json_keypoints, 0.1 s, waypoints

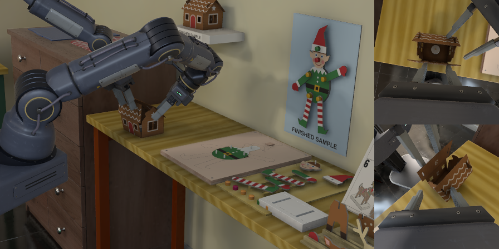R 489 -287 79, -26 61 -75, 92 39 1, 70. L 442 -203 105, 37 -14 -92, -36 -93 0, 48. Base. Camera -999 -1220 629, 83 46 -32, 50 -87 3
{"right": {"points": [519.2, -360.6, 168.9, 446.9, -304.7, 79.0, 530.1, -269.4, 79.5]}, "left": {"points": [397.2, -186.0, 215.2, 429.8, -234.5, 105.1, 454.2, -171.4, 105.3]}, "base": [0.0, 0.0, 0.000]}

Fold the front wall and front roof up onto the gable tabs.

{"right": {"points": [518.7, -360.8, 167.6, 446.1, -304.4, 78.3, 529.4, -269.7, 78.1]}, "left": {"points": [414.4, -192.8, 215.0, 446.2, -241.0, 104.5, 470.5, -177.9, 104.7]}, "base": [0.2, -0.3, 0.000]}
